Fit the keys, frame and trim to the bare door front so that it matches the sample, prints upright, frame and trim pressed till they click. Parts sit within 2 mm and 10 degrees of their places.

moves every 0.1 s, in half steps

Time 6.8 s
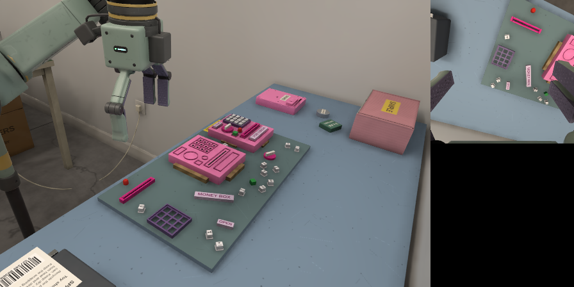C531 R472554360500600500523500597120e438520440

hold
B500501499
B499504498
B498508496
B498513494
B497517492
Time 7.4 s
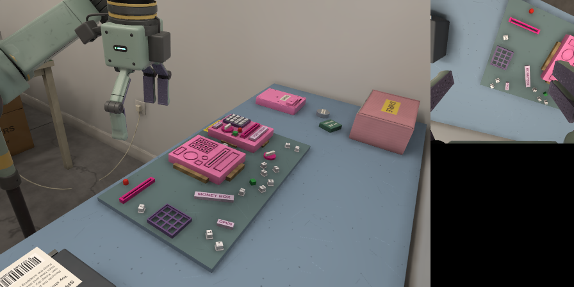C531 R471554362500600500524500597120e439520442

B496521490
B495525487
B495528485
B495531484
B494535483
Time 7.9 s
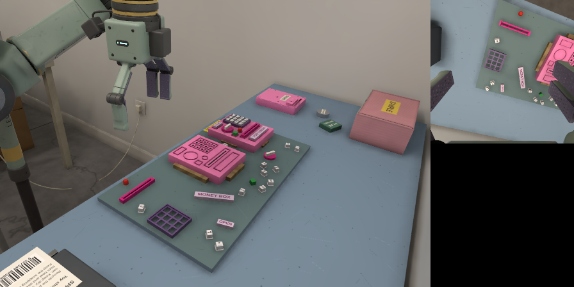C531 R471554368500600500528500596120e442520450

B493538481
B493540480
B493542479
B493543478
B492545477
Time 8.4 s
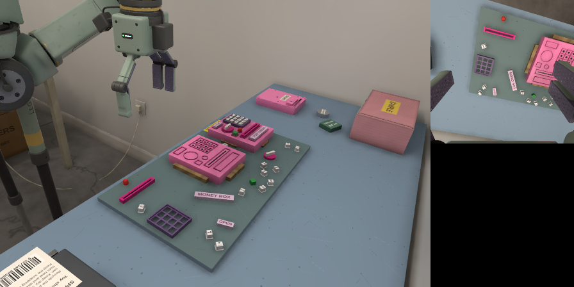C531 R471554380500600500535500594120e447520463

B492545477
B492547477
B492547477
B492547477
B492545477
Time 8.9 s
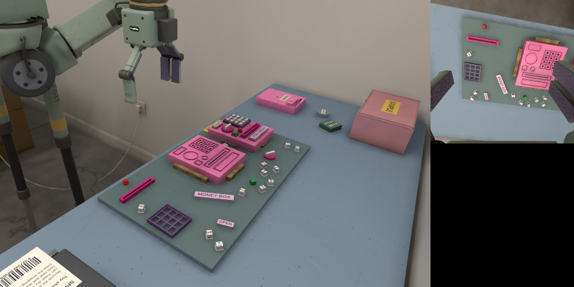C531 R471554391500600500542500591120e455520477

B493544478
B493542478
B493541479
B493539481
B493536482
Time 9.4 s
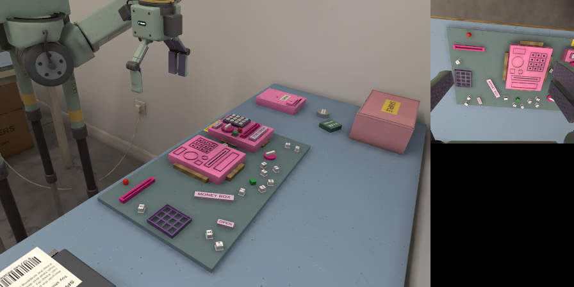C531 R473554404500600500550500587120e463520490

B494533483
B495531484
B495527487
B496523488
B496520490
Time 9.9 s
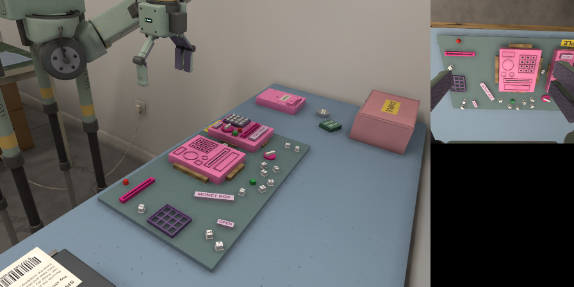C531 R474554412500600500554500584120e469520498

B497515492
B498511495
B499507497
hold
hold
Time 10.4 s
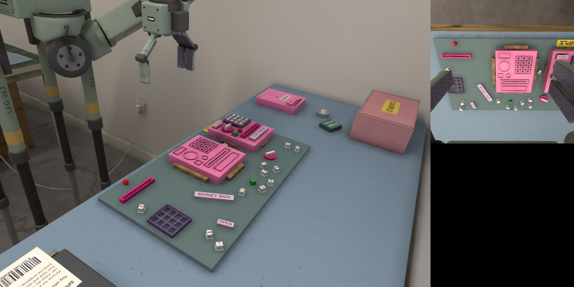C531 R475554415500600500556500583120e472520501

hold
hold
hold
E498499
E484490
E462477
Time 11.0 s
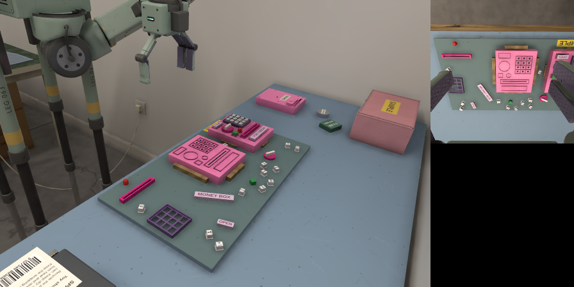C531 R475554414500600500556500583120e472520501

E446468
E450470
hold
hold
hold
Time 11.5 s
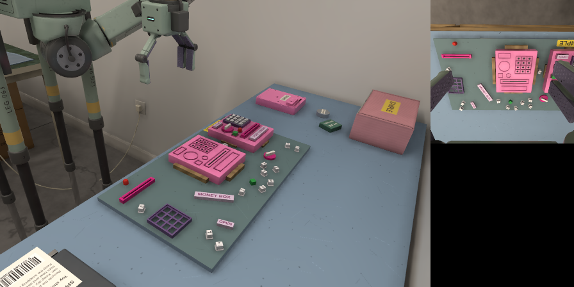C531 R475554414500600500556500583120e472520501

hold
hold
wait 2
R520496483504500507500
R544492463509500513500
R571488442516500521500
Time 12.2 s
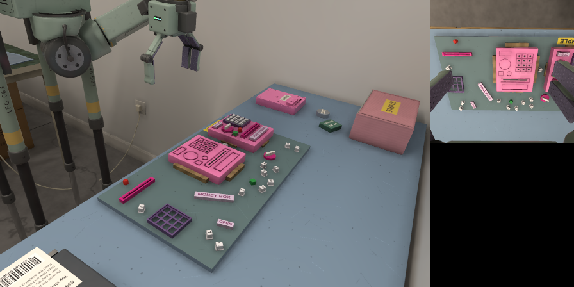C531 R479553411495600503556500583120e474519495

R583484434517498525500
R573486441516498521500
R548492459509500513500e513494426
R526494480505500504500
hold
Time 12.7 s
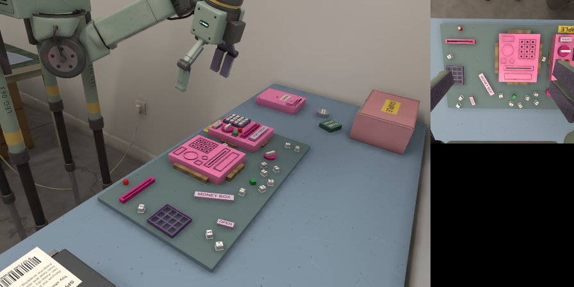C531 R494550399479597514555500583120e481518472

R502500499
hold
hold
hold
R491516487497494499460
R479534473495488496460
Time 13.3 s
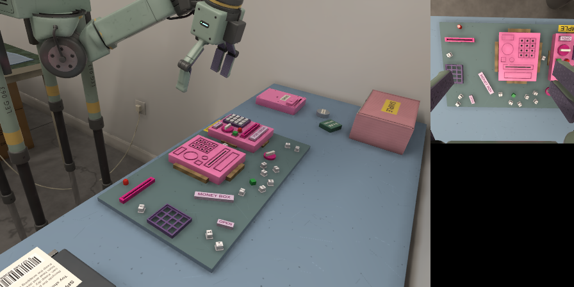C531 R494551398480597513554500584120e481519472

R467554454495480491460
R458568441494476489460
R450580431494472488460
R447584429493470486460e513522473
R447584429494468485460e516530462
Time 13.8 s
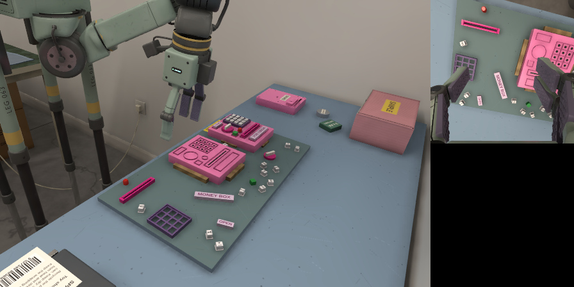C531 R483569383488599505534499594083e483522469

R447584429495468487460
R449580432495470487460e515534447
R455568440495476487460e515540447
R465556451495480491464
R478538466497486495500
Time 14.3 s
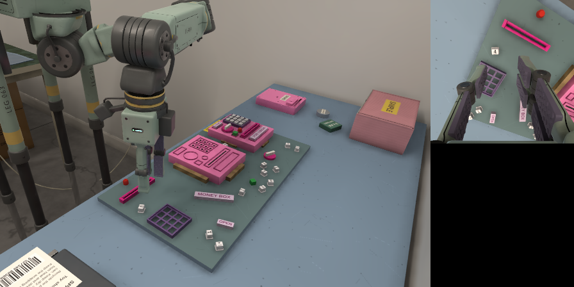C531 R471588366498600500511500599037e487530455

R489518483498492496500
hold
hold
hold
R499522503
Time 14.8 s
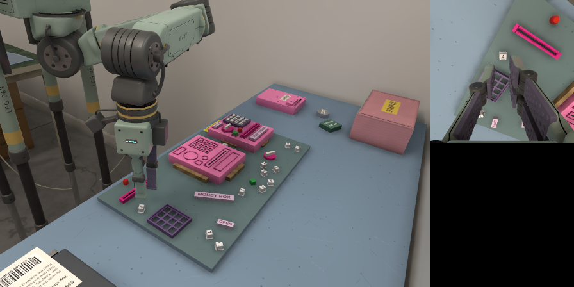C531 R470591364500600500507500600019e486531453

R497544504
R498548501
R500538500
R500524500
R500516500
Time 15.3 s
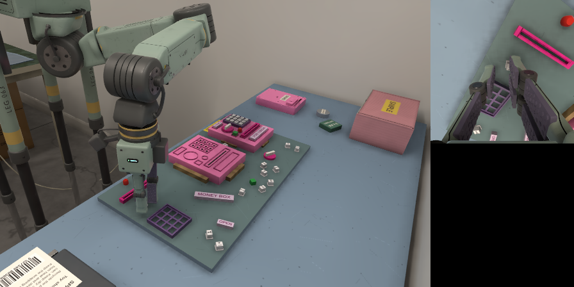C531 R469600365500600500507500600019e488535453

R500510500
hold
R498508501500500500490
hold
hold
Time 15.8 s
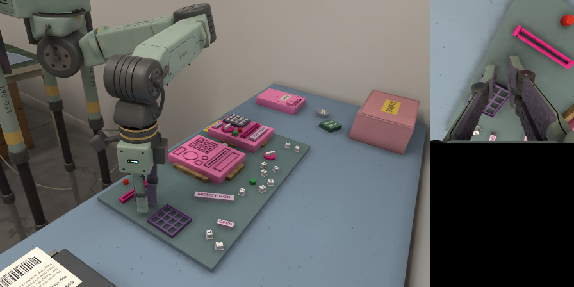C531 R469601365500600500507500600015e488535453

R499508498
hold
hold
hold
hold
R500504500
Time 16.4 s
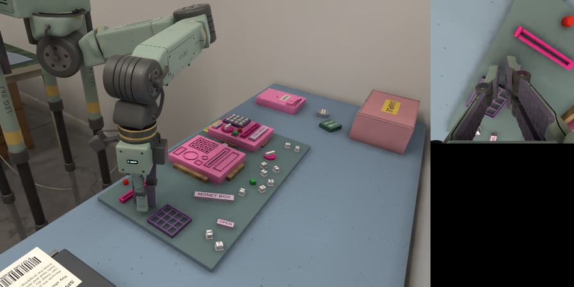C531 R469601365500600500507500600008e488535453

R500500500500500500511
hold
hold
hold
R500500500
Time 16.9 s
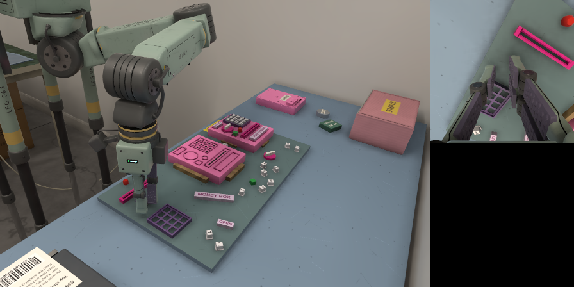C531 R469600365500600500507500600019e488535453

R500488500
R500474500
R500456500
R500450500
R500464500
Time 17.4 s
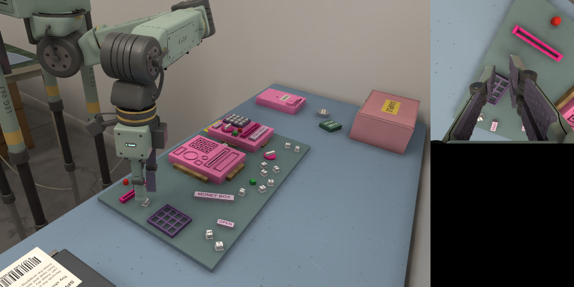C531 R469593364500600500507500600019e487531453

hold
hold
hold
hold
R521498505500504500500
R543498514500508500500
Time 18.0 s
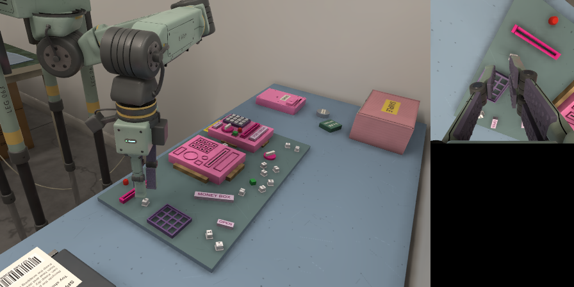C531 R470591365500600500508500600019e487531454

R572498521500514500500
R591500527500516500500
R602500530500518500500
R605500533500520500500
R610500533500522500500
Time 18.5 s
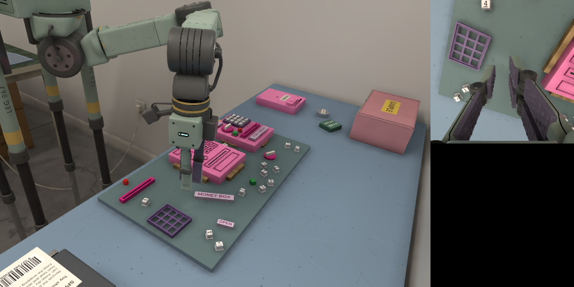C531 R493590372500600500523500597019e488535462

R606500530500520500500
R602502530501518497500
R591500527501518497500
R569502520499514498500
R547504512499508498500
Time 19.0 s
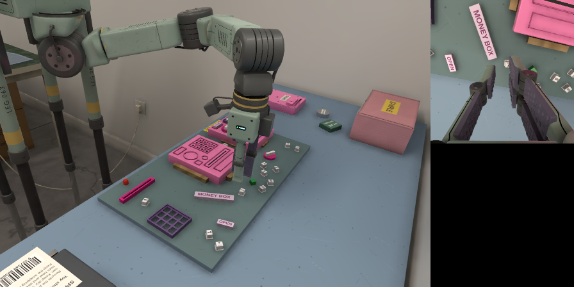C531 R518591379499600500538501593019e489538465

R523502506501504497500
hold
hold
R499500498500500500500
hold
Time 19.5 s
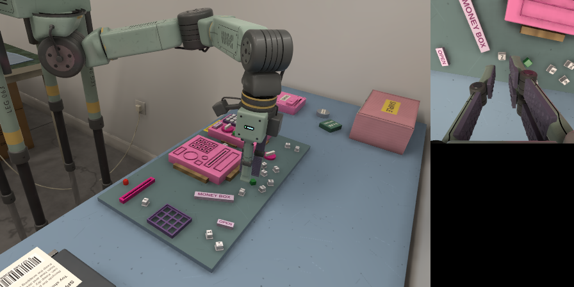C531 R521591380500600500540500592019e489539464

hold
R498524501
R498546501500502500500
R500550500
R500534500
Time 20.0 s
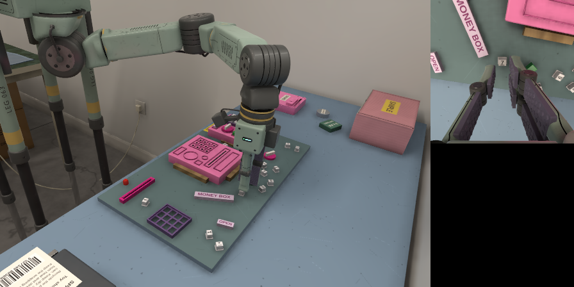C531 R521598380500600500541500591019e490542465

R500524500
R500516500
R500508500
R500504500
hold
R500500500500500500490
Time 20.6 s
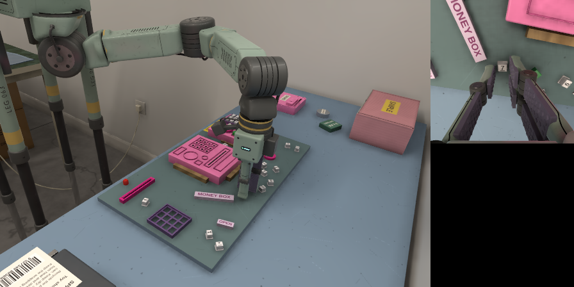C531 R521602380500600500541500591019e490544465

hold
hold
hold
hold
R500500500500500500496
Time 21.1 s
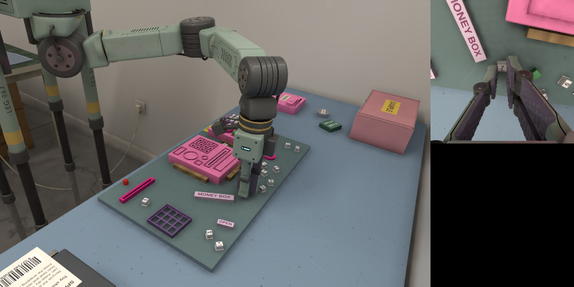C531 R521602380500600500541500591011e490544465

hold
hold
R500486500
R499468503500496500500
R496450509500482500500
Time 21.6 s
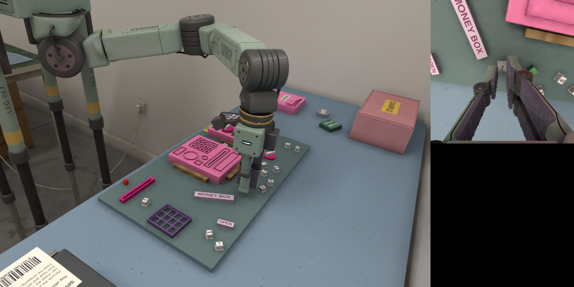C531 R520597380500600500538500592011e490542465

R490442519500464500500
R483454532500440500500
R478474541500424500500
R476490549501412502500
R474498550501406502500
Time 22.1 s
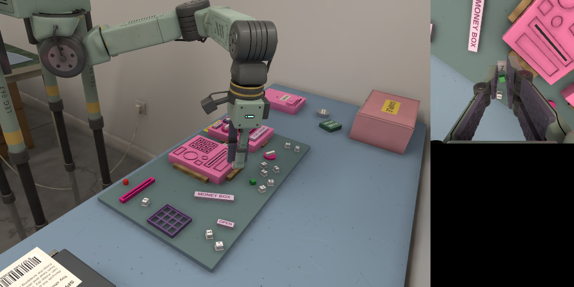C531 R515589390500600500477500597011e487535474

R474500550501404502500
R472500551500404500500
R474500550500404500500
R472500551498404501500e480492553
R472500551499402503500e480498553
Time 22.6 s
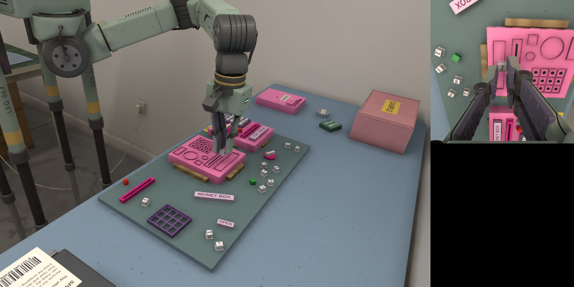C531 R508589403501600499411501546011e482530488

R472502551501402502500e479494550
R474500550501404502500e482506548
R474500550500404500500e479504550
R474500550500404500500
R472500551501404502500e473498548
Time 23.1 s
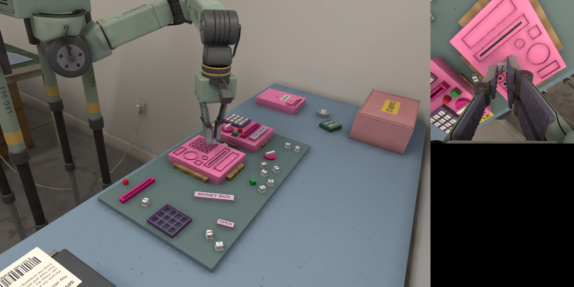C531 R501589416501600500408501462011e475529502

R475500547501410502500e476504544
R479504542501418502500e473496539
R483516532500436500500
R487528523500456500500
R494522510501478502500
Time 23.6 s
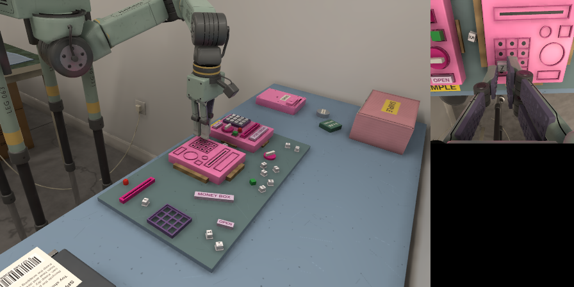C531 R496592424500600500441500419011e469528511

R497508504501492502500
R500500500
hold
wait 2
R501502502498500501500
R501508502
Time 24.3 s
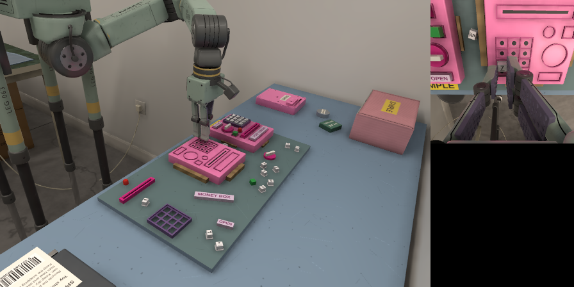C531 R496593425500600500444500417011e469528511

R500514500
R500512500
R500506500
hold
hold
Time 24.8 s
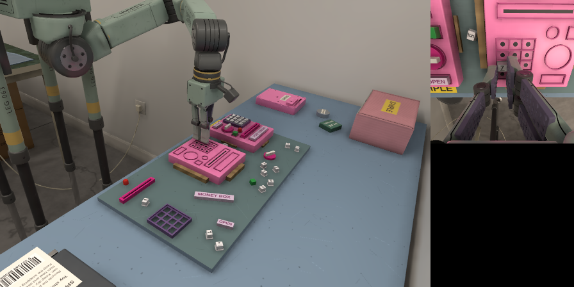C531 R496596425499600499444499417011e469530511

R500500500500500500510
R500500500500500500505
hold
hold
R500496500
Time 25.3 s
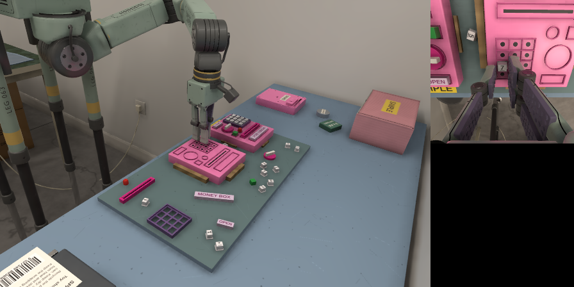C531 R496596425499600499444499417016e469530511

R500488500
R500480500
R500472500
R504472500498490501540e501504502
R512478501496474502540e507524505
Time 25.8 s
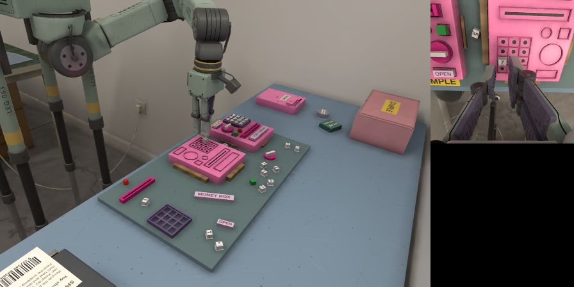C531 R497590425499600499446499416017e469528512

R522488500493452504540e505524506
R532494497490430503540
R540498495488416502540
R544500497485408501540
R546500498486406498540
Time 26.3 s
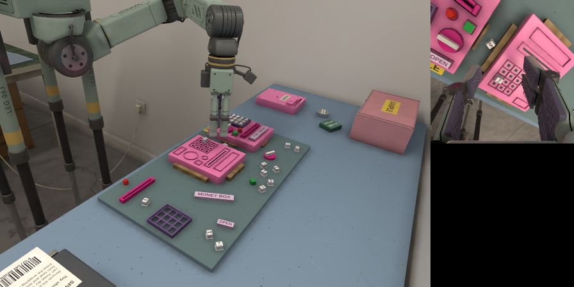C531 R505589424501599489505489401056e468530514

R546500498487404496534e489494510
R544500497487408493500e496508509
R542500498487414493500e497502504
R535500498491428491500e499496498
R524504499495446494500e506510499
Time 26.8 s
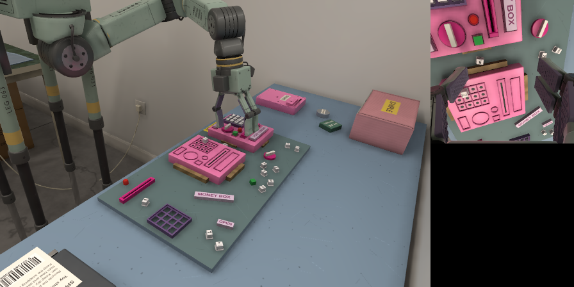C531 R517589424518597485575476438090e466529515

R513508500495468496500e509520500
R507508501e505516502
R503506501
hold
hold
hold
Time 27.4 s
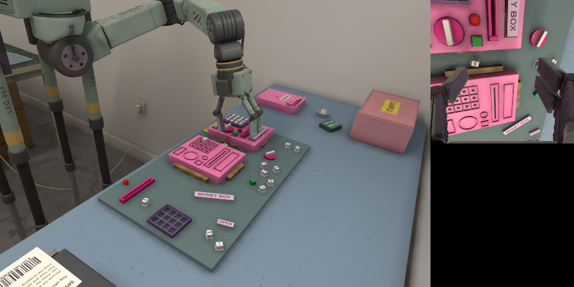C531 R518590424521597485580475446090e468532515

R500522500
R500544500
R500550500
R499538498
R498524501
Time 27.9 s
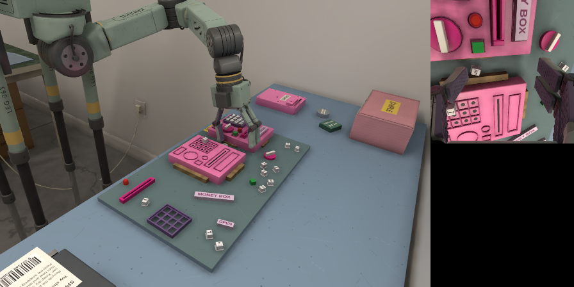C531 R518599424521597486580475446090e469536515

R500516500
R504508498
R508504494
R517500489
R525500483
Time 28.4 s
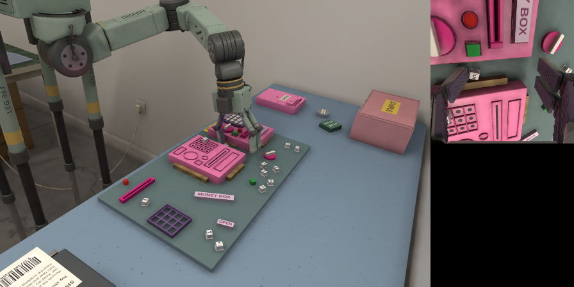C531 R520601423521597485580475446090e470537514

R529500478
R530500480
R530500480
R530500480
R532500479
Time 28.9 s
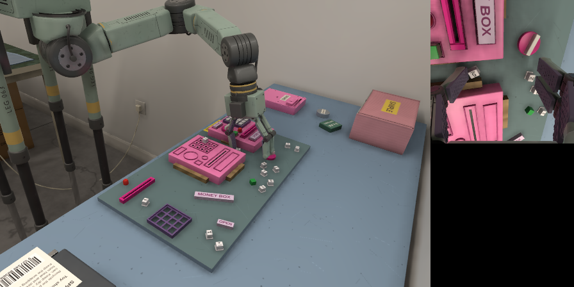C531 R528601417520597486580475446090e475538507

R530498480
R530498480
R528500481
R521500484
R511500492
